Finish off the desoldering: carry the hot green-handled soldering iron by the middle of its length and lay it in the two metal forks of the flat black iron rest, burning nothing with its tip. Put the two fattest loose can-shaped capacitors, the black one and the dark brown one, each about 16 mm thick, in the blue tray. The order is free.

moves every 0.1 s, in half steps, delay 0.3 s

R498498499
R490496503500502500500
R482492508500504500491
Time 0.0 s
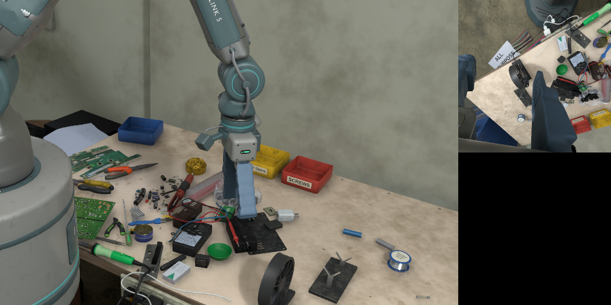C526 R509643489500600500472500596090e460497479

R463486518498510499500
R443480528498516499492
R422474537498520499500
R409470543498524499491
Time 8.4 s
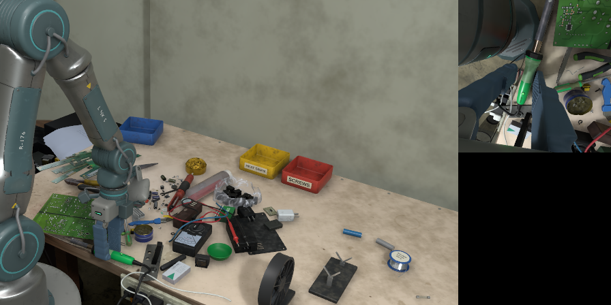C526 R440707525497600493538507592032e415561489

R497510497
R499510497
R499498497
hold
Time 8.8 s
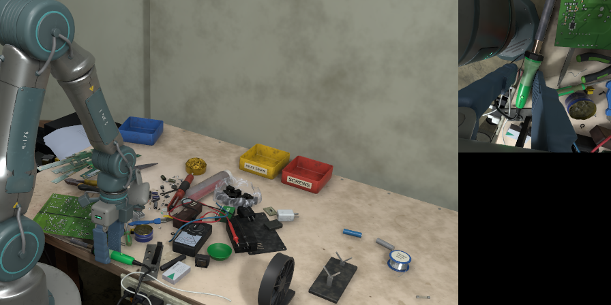C526 R440710525497600493538507592032e416562492

hold
hold
hold
hold
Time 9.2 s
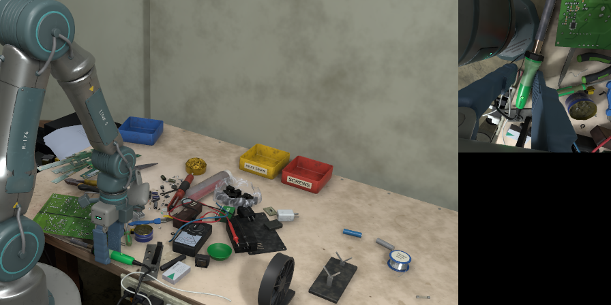C526 R440710525497600494538507592032e416562492

hold
R497498497500500500477
hold
hold
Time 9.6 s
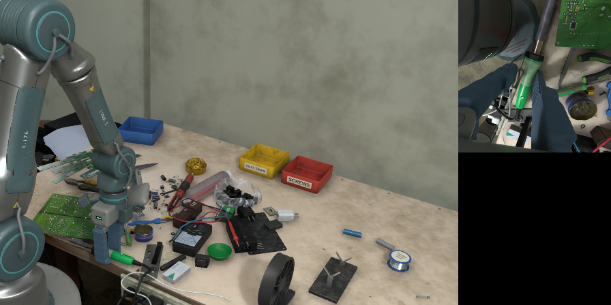C526 R440710525497600494538507592032e416562492

hold
hold
hold
R501486496
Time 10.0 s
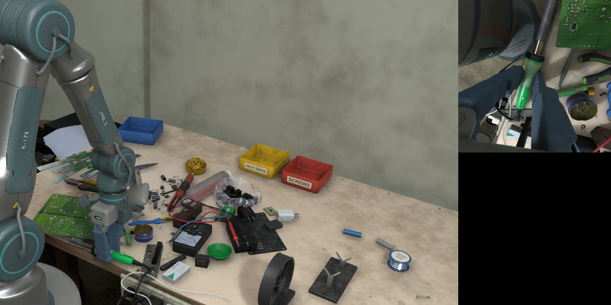C526 R440710525497600493538507592021e416562492

R507472494
R512452492
R516434491500498500500
R527414491
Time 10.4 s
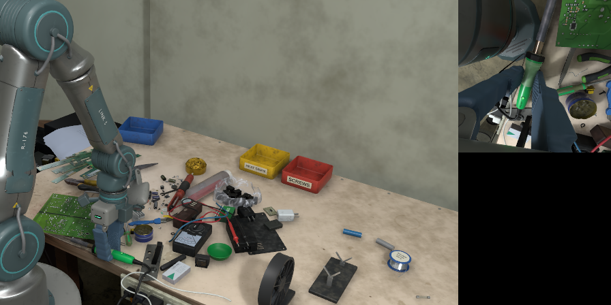C526 R440708525497600494538507592021e416561491

R536404490500496500500
R544400485498494499500
R548400475498494499500
R549404465498492499500
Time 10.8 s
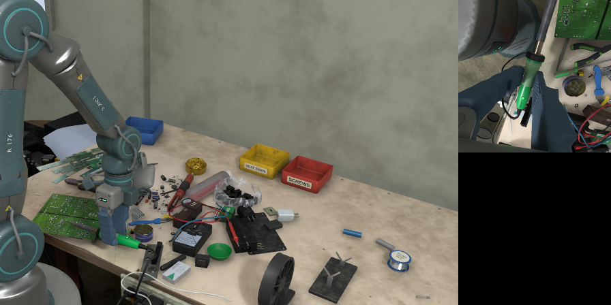C526 R445693523497600494537507593021e409558479

R548408456498492499500
R550412446498492499500
R552416442498490499500
R561422446498486499500
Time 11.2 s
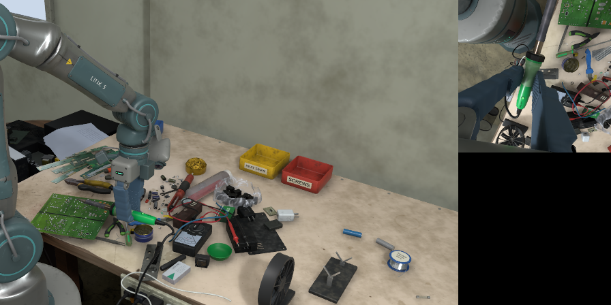C526 R455673517497600494532507594021e400557467

R571426454498482499500
R584430465498478499500
R589436478498474499500
R598446494496470499500
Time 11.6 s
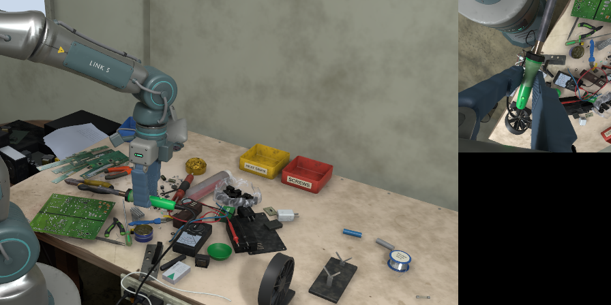C526 R466656506497600494525507597021e394557463

R603454504496466499500
R606458514498466499500
R604462518498464499500
R606466520499464497500
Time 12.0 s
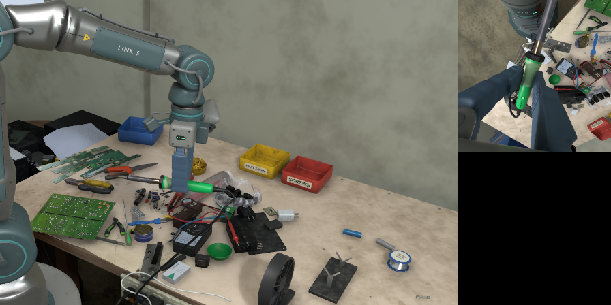C526 R486644502497600492505508600021e402557467

R606470520499464497500
R608478519499464497500
R610490520499462497500
R610506520499462497500
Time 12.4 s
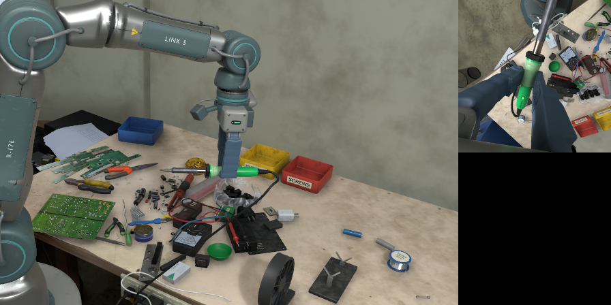C526 R508637506499600490479509597021e420559475

R607518521499462497500
R606530520499462497500
R602542519500464496500
R596552517500466496500
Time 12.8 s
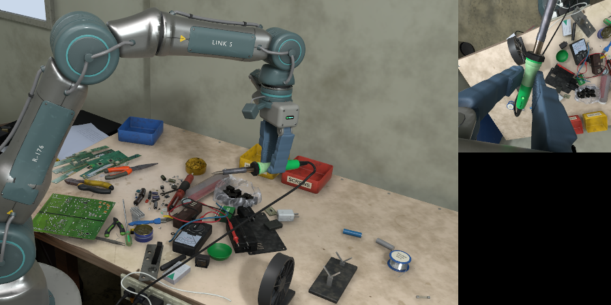C526 R531636510500599489454510588021e440567482

R590558517500466496500
R584564516499468497500
R577568516501472498500
R568572513501474498500
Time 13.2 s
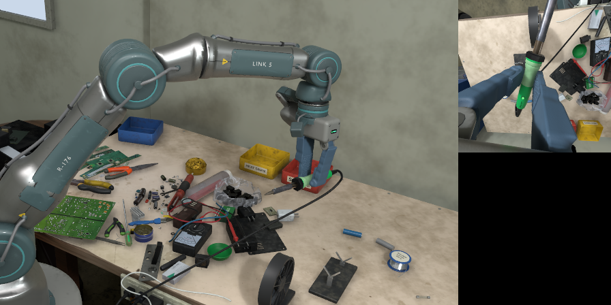C526 R552646514503599488432511573021e458579488

R560572512500478496500
R550574510500482496500
R539572510501486498500
R526560505501490498500
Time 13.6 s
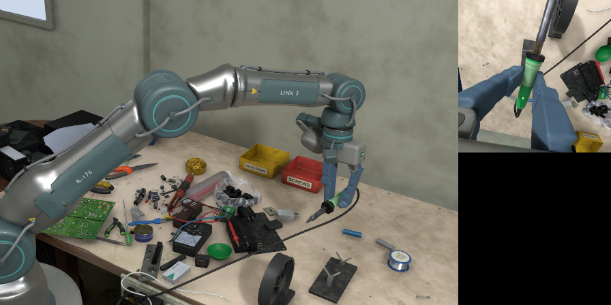C526 R568662517505599488419511557021e473594492

R516544504501494498500
R506522502
R502510501
R500500500501500498500
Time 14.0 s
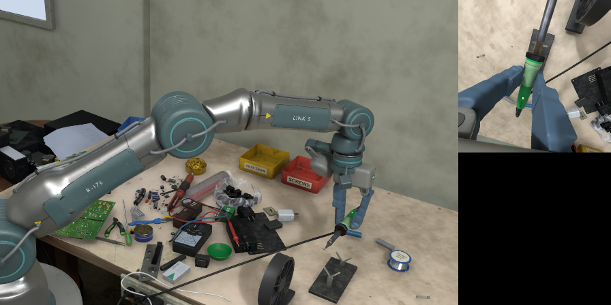C526 R575676519507599489414512549021e481605495

hold
hold
hold
hold
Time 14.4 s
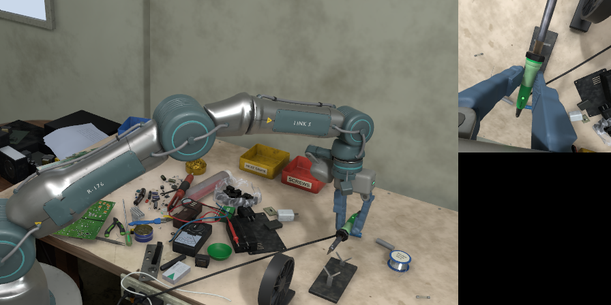C526 R576679519508599489413512548021e482607495

hold
hold
hold
R497508497
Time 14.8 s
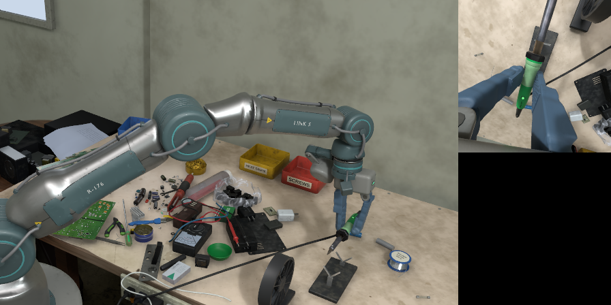C526 R576679519508599489413512548021e481607495

R495524496
R493548495
R493564495
R495564496
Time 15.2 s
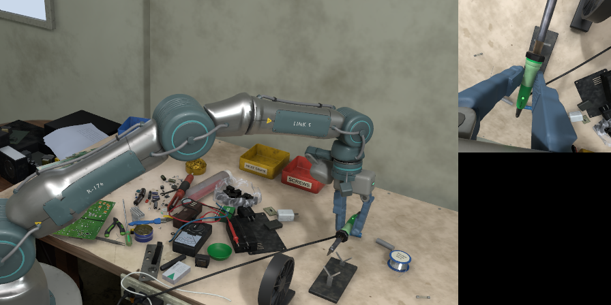C526 R576680519508599489413512548021e481607495

R496550499
R498528499
R498510499
R498500499
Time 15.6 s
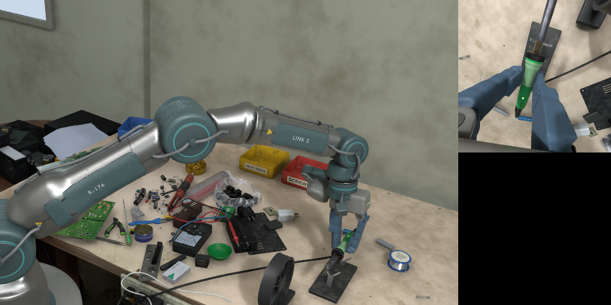C526 R576693518508599489413512548021e482608495

hold
R496498499498498499500
hold
R498496499500500500500
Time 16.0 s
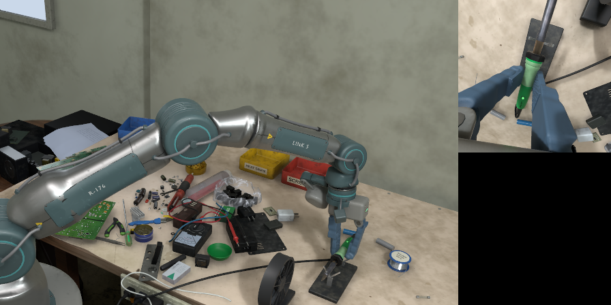C526 R576696518508599489413512548021e483609495

hold
hold
hold
R496500499
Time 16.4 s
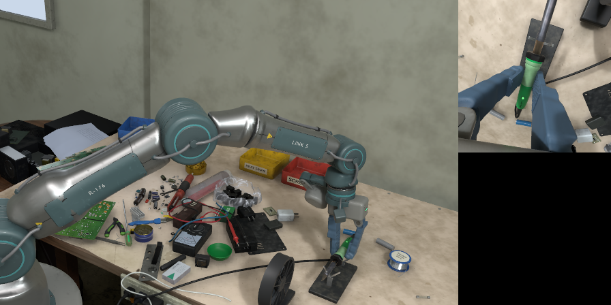C526 R576696518508599489413512548021e483609495

R496504499
R497506497
R497508497
R497508497
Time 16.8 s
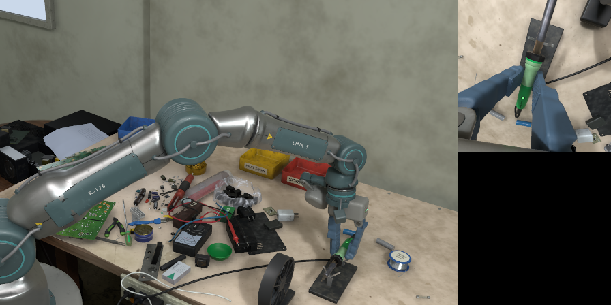C526 R575697518508599489413512548021e483609495

R498508499
R498506499
R498506499
R496506499
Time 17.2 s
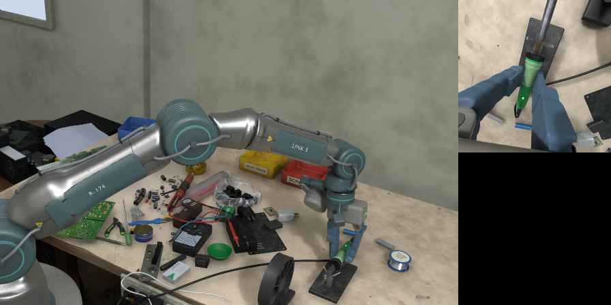C526 R575699518508599489413512548021e483609495

R496508499
R498508499
R498508499
R498508499
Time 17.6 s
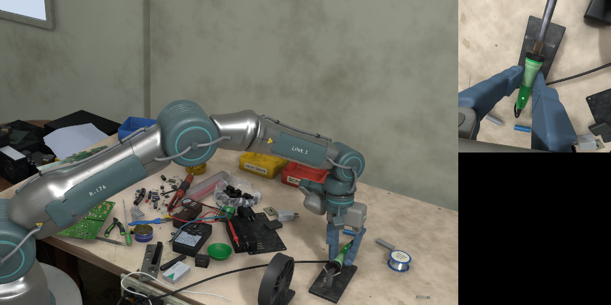C526 R575701518508599489413512548021e483610495

R498496499
hold
hold
hold
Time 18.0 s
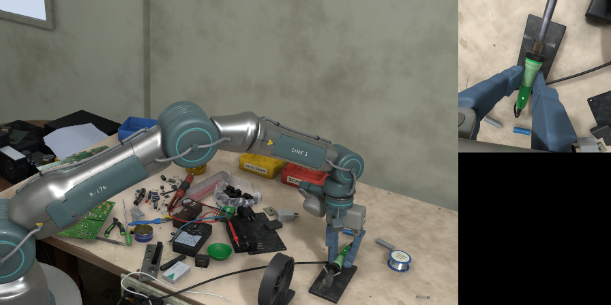C526 R575702518508599488413513548021e484611496

hold
hold
R499496497500500500511
hold
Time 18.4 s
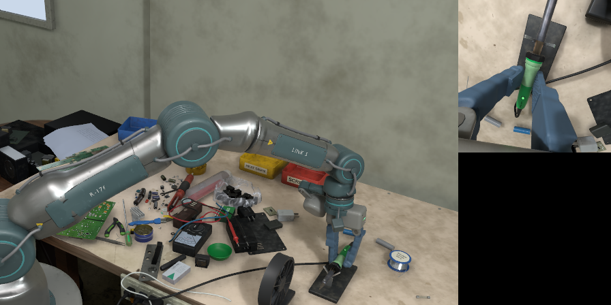C526 R575702518508599489413512548021e483611495

hold
R498498499
hold
hold
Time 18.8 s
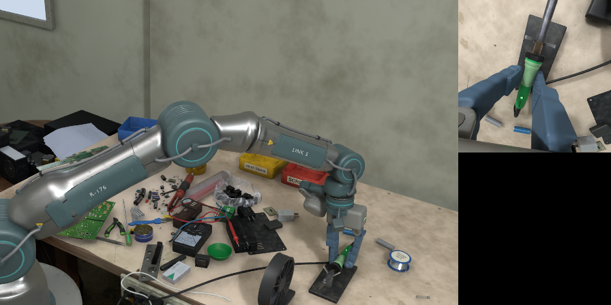C526 R575702518508599489413512548031e483611495

hold
hold
hold
R496496500
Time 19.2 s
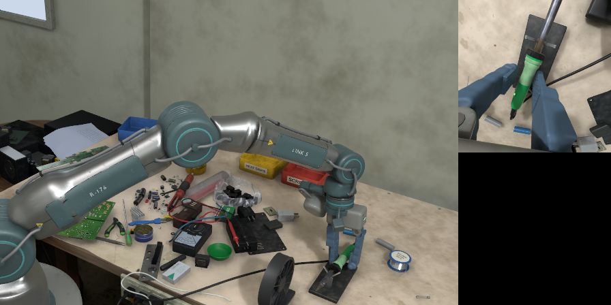C526 R575702518508599489413512548032e484611495

hold
hold
R498498499
hold
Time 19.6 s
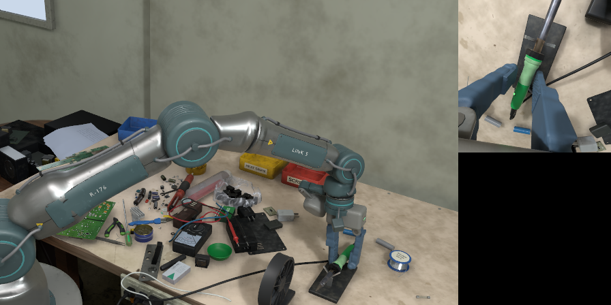C526 R575702518508599489413512548032e483611495

R498498499498502499504
R499498497496502494500
R499500497494502487500
R501500498493502480500
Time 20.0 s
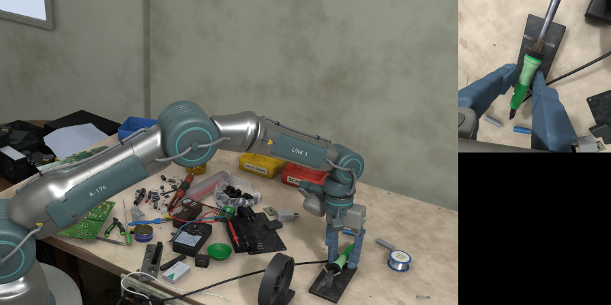C526 R575702518508599489413512548032e483610495

R501500496490504475500
R502500494487504472500
R502500494485504471500
R504500495485504471500
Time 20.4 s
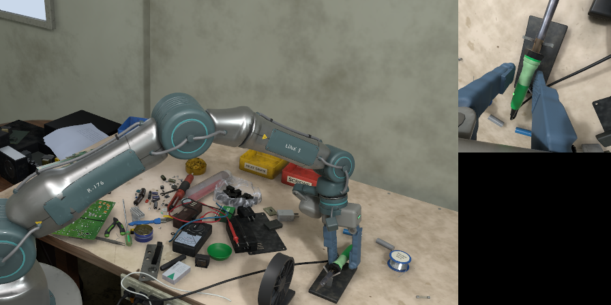C526 R576702518518597484416523549036e481607497

R504500495487504472500
R504496495486502474500
R502496494488502476500
R502498494490502481500
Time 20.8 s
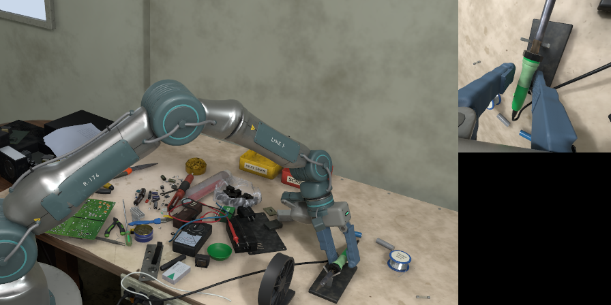C526 R577703517536589473425545548036e476602500

R502498494492502486500
hold
R498498499499500497500
hold
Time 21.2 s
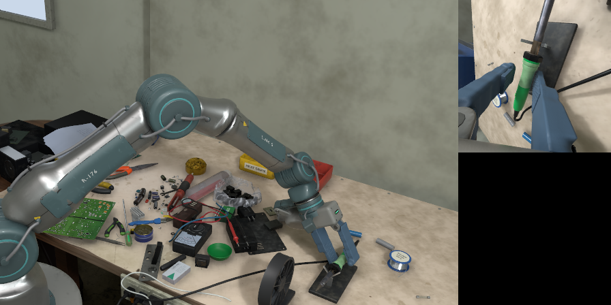C526 R578703516549580466433560545036e473600502

hold
R501494498
R501494496500500500473
hold
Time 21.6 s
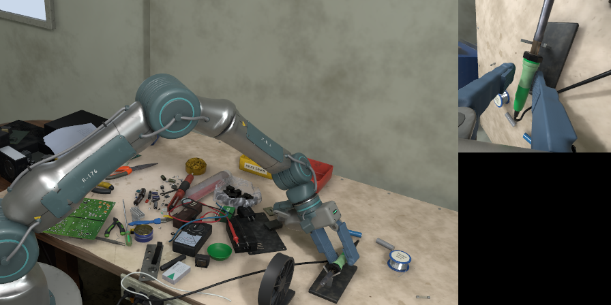C526 R578703516551579465435561544036e473600503

R499496497
hold
hold
hold
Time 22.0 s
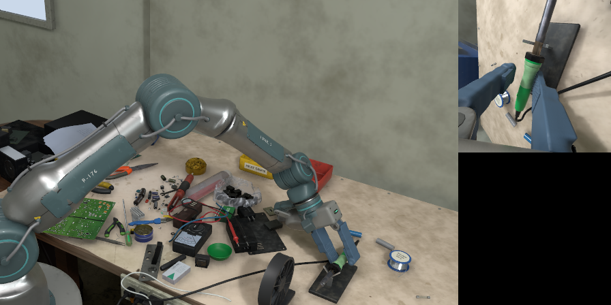C526 R578702516551579465435561544028e473600503

hold
R498494499501500503500
R496492500504500506500
R496490500508500514500
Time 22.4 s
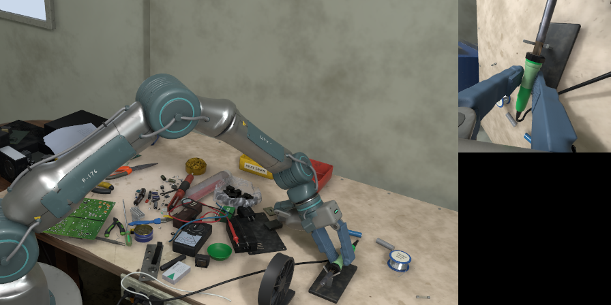C526 R578702516551579465435561544021e473600503

R496490500511500521500
R495492502514500526500
R493494502515500529500
R492496504516498532500
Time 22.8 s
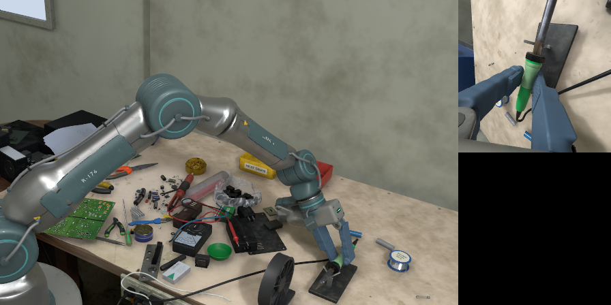C526 R578701516545583468431555546021e473599502

R492496504516498532500
R492496504515498533500
R493496502515498533500
R493496502516498532500
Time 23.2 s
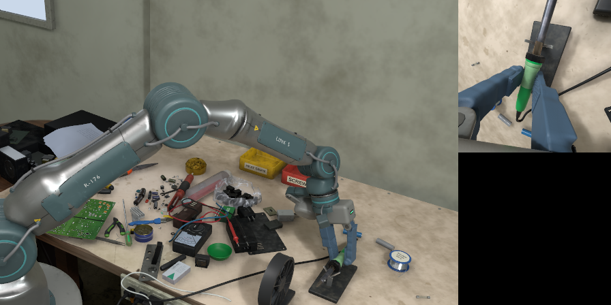C526 R577701517529593476422537550021e477603499

R493494502515498529500
R493494502512496526500
R493496502507498520500
R496498500504498512500
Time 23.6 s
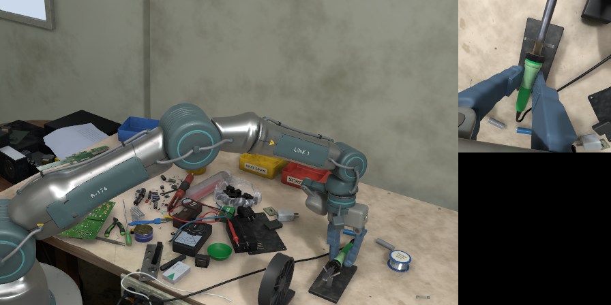C526 R575701518503599489415509552021e484612496

R498496499502500505500
R498496499
R496496499500500500500
hold
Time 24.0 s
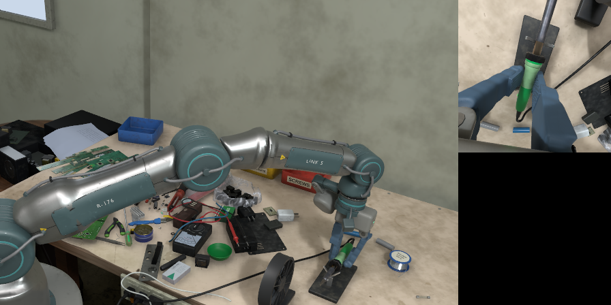C526 R575700518491599494414495550021e490623494

hold
hold
R496500499
R496502500
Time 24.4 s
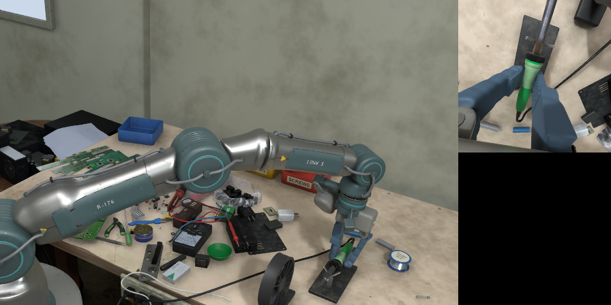C526 R575700518491599494414495550021e490624494

R496504500
R496506500
R496508499
R496506499
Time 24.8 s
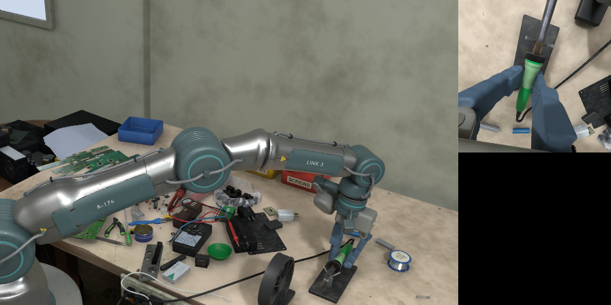C526 R574701518491599494414495550021e490624494

R496506499
R496506499
R496496499
hold
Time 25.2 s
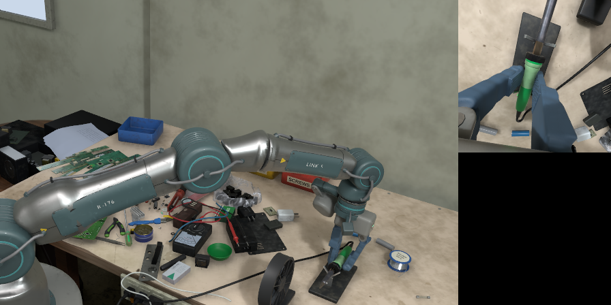C526 R574703518491599494414495550021e490624494

hold
hold
hold
hold
